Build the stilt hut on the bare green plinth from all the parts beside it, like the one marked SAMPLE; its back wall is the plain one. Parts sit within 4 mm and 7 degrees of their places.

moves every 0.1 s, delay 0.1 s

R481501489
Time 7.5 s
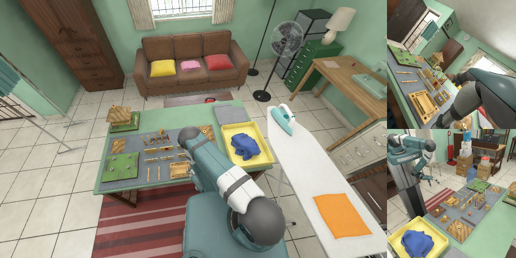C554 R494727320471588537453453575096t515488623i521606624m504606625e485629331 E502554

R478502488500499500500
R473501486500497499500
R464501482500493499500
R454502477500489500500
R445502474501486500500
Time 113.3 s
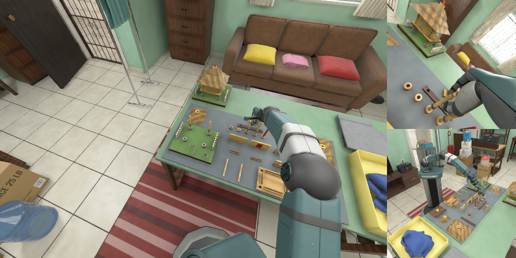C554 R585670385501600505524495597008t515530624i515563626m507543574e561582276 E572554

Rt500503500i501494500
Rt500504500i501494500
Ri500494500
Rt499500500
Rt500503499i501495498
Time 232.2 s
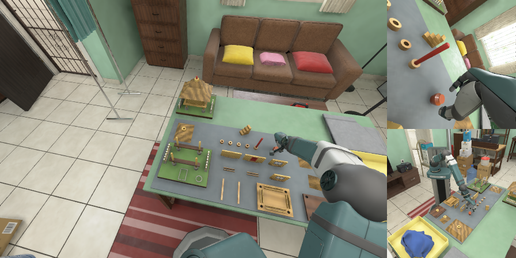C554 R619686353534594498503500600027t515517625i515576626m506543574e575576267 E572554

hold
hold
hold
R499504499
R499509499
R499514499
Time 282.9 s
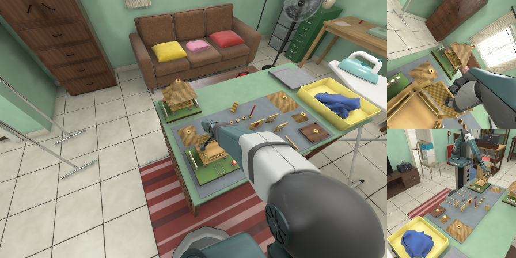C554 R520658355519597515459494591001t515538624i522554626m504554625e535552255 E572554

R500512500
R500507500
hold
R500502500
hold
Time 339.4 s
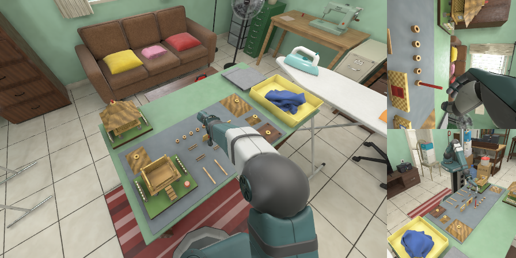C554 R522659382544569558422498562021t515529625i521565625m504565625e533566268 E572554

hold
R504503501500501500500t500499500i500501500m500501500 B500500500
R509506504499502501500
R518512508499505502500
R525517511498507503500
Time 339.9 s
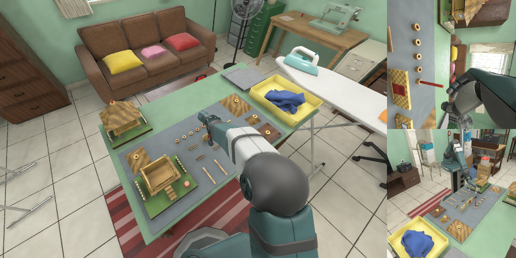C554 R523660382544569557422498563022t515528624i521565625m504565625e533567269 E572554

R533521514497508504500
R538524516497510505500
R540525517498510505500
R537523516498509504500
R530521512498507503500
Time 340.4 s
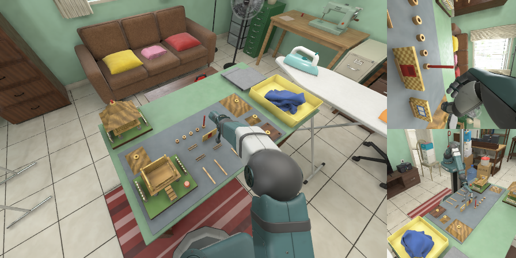C554 R540671389547575547433496574023t515528624i521565625m504566625e539577276 E572554

R521518508499505503500
R511515504
R504511501
R501507500
R500504500500500500500
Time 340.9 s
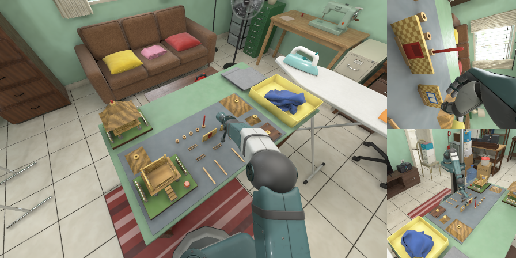C554 R549679393547578541439495579023t515528624i521565625m504566625e543586280 E572554

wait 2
R500501499
hold
R500502500
R500505500501500500500
R501509500
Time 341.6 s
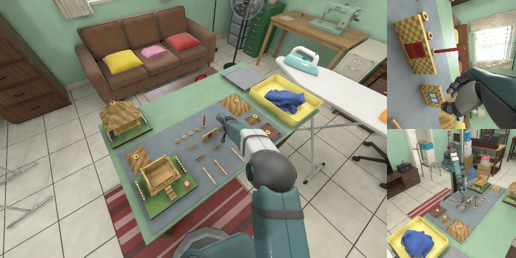C554 R549680393547578541439495579023t515528624i521565625m504566625e543586280 E572554

R501514500
R501517500
R500516500
R500512499
hold
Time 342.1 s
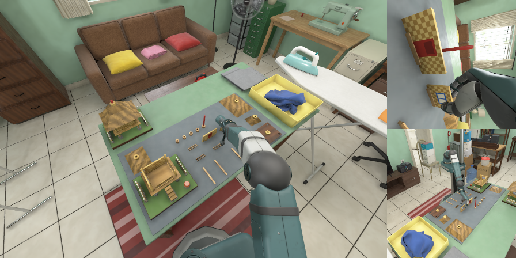C554 R549687393547577542439494579023t515528624i521565625m504566625e544591281 E572554

R500503500
hold
Rt500506500i500495500m500495500
hold
Ri500494500m500494500
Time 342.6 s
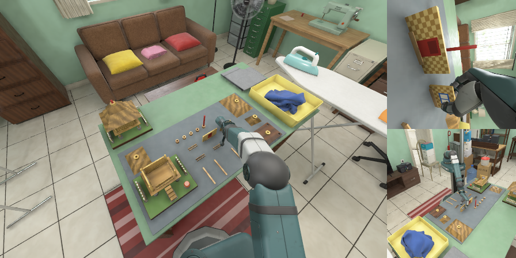C554 R549688393547577542439494579021t515529625i521565626m504565626e544592282 E572554

Rt500505500i500494500m500494500
Rt500505500i500494500m500494500
Rt500505500i500494500m500494500
Rt500505500i500494500m500494500
Rt500503499i500497499m500499499
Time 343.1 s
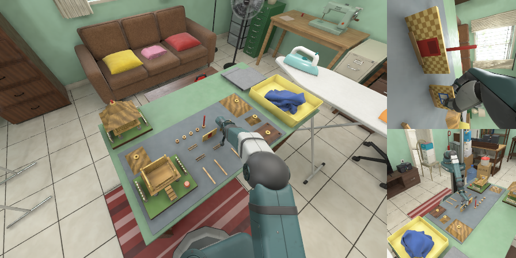C554 R549688393547577542439494579004t515537625i521556626m504556626e544592282 E572554

Rt501509497i500495497m500498498
Rt501514494i500493496m501497497
hold
Rt501513495i499491497m501495498
hold
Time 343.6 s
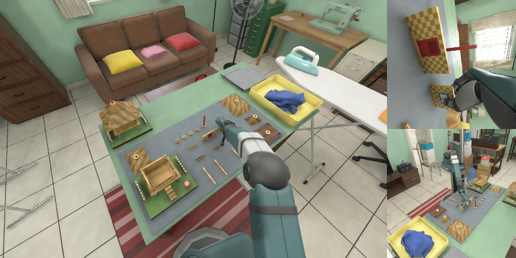C554 R549688393547577542439494579001t515538624i521554625m504555625e544592282 E572554

hold
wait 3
R500500500
hold
hold
hold
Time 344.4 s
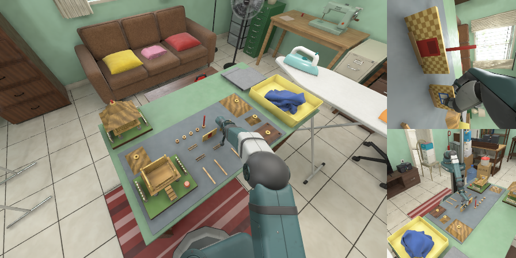C554 R549688393547577542439494579001t515538624i521554626m505555625e544592282 E572554

R501496499
R500489499
R499477499
R496468497500499500500
R489461491500498500500
R481461484500497500500
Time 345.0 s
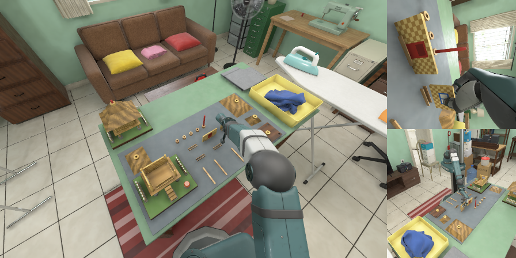C554 R549679392547577542439494579001t515538624i521554626m505555625e543585279 E572554

R472470477500496500500
R465482472499494500500
R461492469499493500500
R459497467500493500500
R459499466500493500500
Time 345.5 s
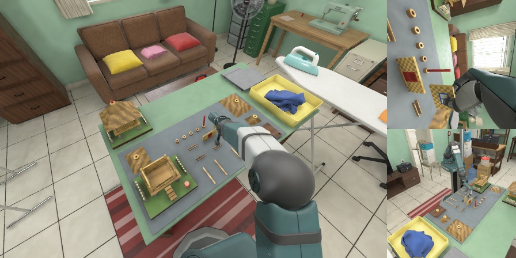C554 R534666381544577546432494574001t515538624i521554626m505555625e537569270 E572554

R459500467499493500500
R462500470499493500500
R467500474500494500500
R477500482500496500500
R485501488500497500500
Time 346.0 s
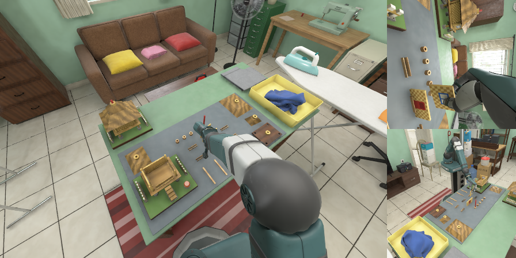C554 R515665365538577551424494565001t515538624i521554626m505555625e530560263 E572554

hold
R497501498
hold
hold
R496501501
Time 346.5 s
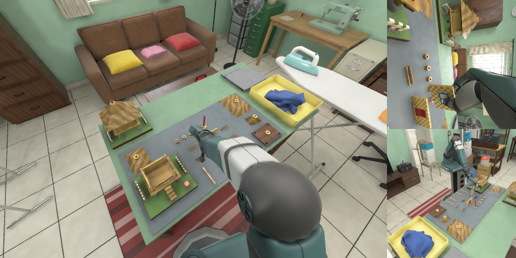C554 R511665362536577552422494563001t515538624i521554626m505555625e529559261 E572554

R491501503499499500500t502512496i499490496
R483501506499497500500
R477501508500496500500
R474501509501496500500
R473501508500496500500
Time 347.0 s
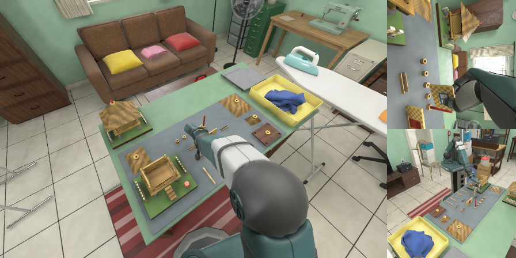C554 R502665366534577554419495559001t516538624i520554625m505554625e525562263 E572554

R479501506500497500500
R486501504
hold
R497500500
R499500500
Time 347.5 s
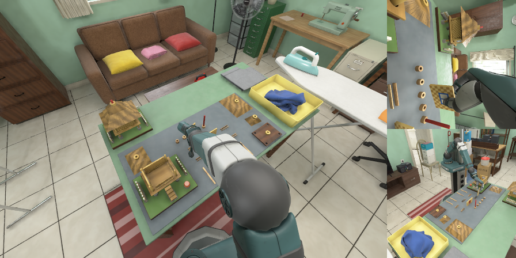C554 R496665368532577555418495556001t516538624i520554625m505554625e523564264 E572554

R499500500500500500500
R500501500
hold
B505500500
B515500501
B527500501
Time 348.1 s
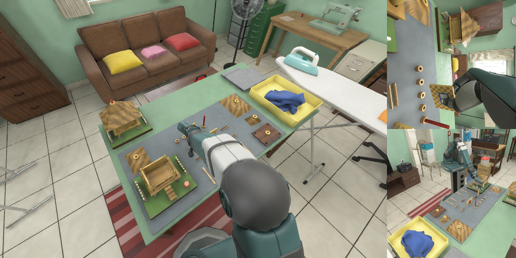C554 R496665368532577555418495556001t516538624i520554625m505554625e523564264 E572554

B537500500
B546500499
B555500500
B562500501
B566500502
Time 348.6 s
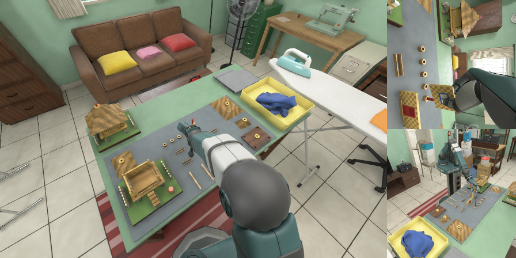C554 R496665368532577555418495556001t516538624i520554625m505554625e520564263 E572554

B569500502
B571500502
B571500502
B569500502
B565500502
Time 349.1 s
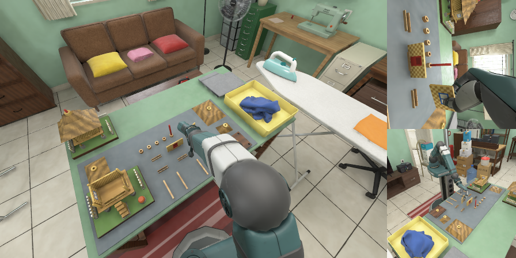C554 R495665368532577555418495556001t516538624i520554625m505554625e519564263 E571554

B558500502
B551500502
B542500502
B533500501
B521500500
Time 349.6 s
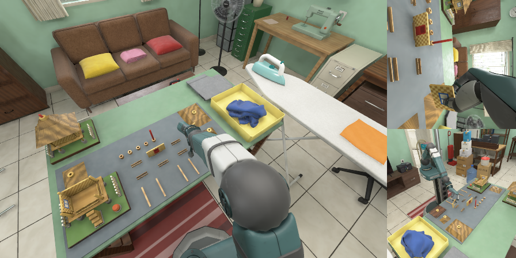C554 R495665368532577554418494556001t516538624i520554625m505554625e522564264 E571554

B510500500
B505500504
B506500511
B512500520
R501501500 B518501529
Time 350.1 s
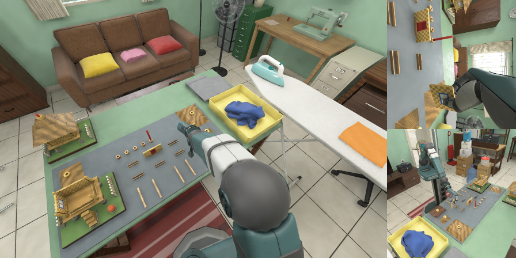C554 R495665368532577555418495556001t516538624i520554625m505554625e523564264 E572554

B523501538
R499501499 B528501546
B533502553
B539502562
R500501500 B542503567
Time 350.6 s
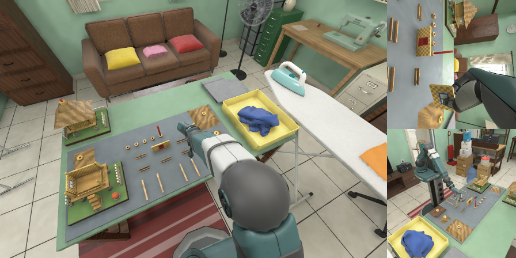C554 R495665367532577555418495556001t516538624i520554625m505554625e522564263 E572554

B545503571
R499501500 B548503576
R499501500 B551504580
B553504585
B554504586
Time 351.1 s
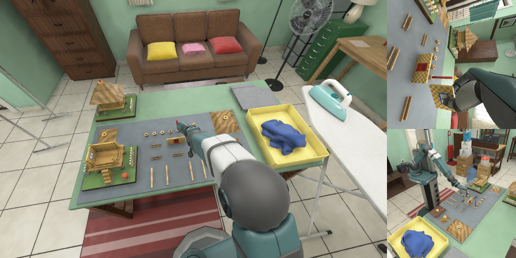C554 R494665367532577555417494556001t516538624i520554625m505554625e522564263 E572554

B554505586
B553505587
B553505585
R489498497501500499500 B552504582
B549504578
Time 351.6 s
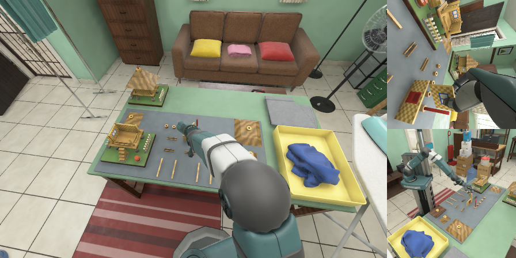C555 R491664366530578555417493556001t516538624i520554625m505554625e514563261 E571554

B546504575
B544504569
B541503562
B537503555
R488501496 B532502549
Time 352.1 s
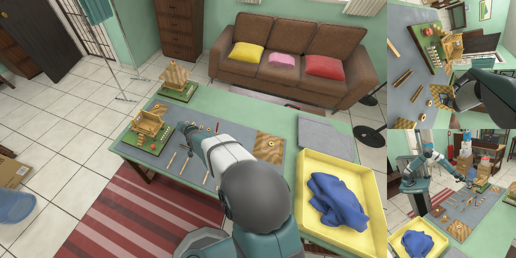C555 R492664366531577555417494555001t516538624i520554625m505554625e516563261 E572554

B527502541
B521502532
B516502524
B510501515
R489501496500501499500 B505501506
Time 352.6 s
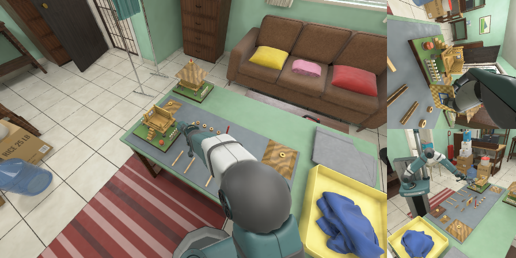C555 R492664367531577555417494555001t516538624i520554625m505554625e516563261 E572554

hold
hold
hold
B499500500
B493500500
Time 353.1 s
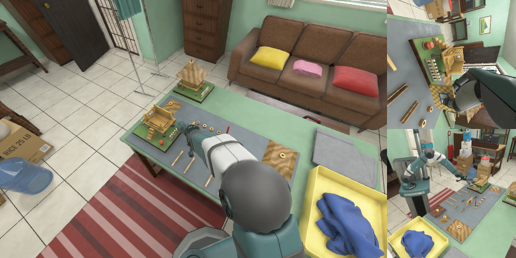C555 R493664367531577555417494556001t516538624i520554625m505554625e517563262 E572554

B483500500
B477500503
B482500507
hold
hold
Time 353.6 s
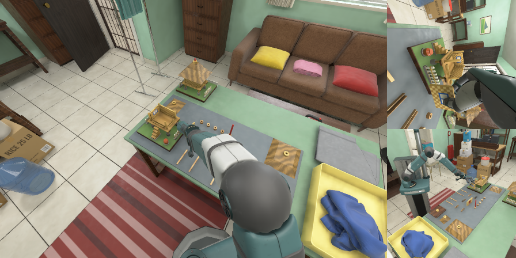C555 R493664367531577555417494556001t516538624i520554625m505554625e519563262 E572554

hold
hold
hold
hold
hold
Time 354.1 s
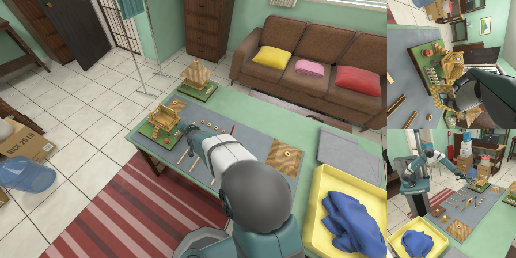C555 R493664367531577555417494556001t516538624i520554625m505554625e517563261 E572554

Rt500512496i500491496m499496498
hold
hold
R484498498
R480495501500500499500
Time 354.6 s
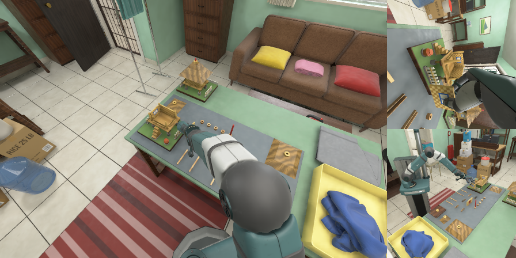C555 R493664367531578555417494556001t515538624i521554625m503554625e517563261 E572554

R472489505500499499500
R465484509500498499500
R458478513500497499500
R454475516500497498500
R452473517501496499500
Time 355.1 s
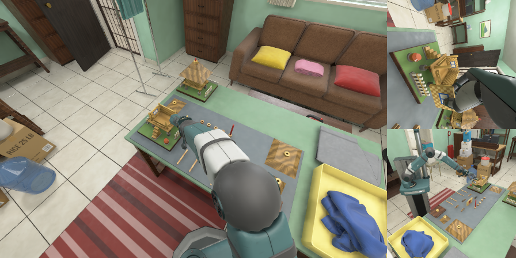C555 R480655375529578556414495551001t515538624i521554625m503554625e513565262 E572554

R452474517501497499500
R456477514501497499500
R460483511500498499500
R468494506500499499500
R476503502
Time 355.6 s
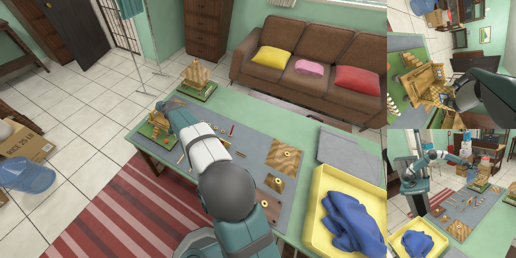C555 R466645384526578557411496546001t515538624i521554625m503554625e508571265 E572554

R483509498
R486510495
R487507495
R487504495501501499500
hold
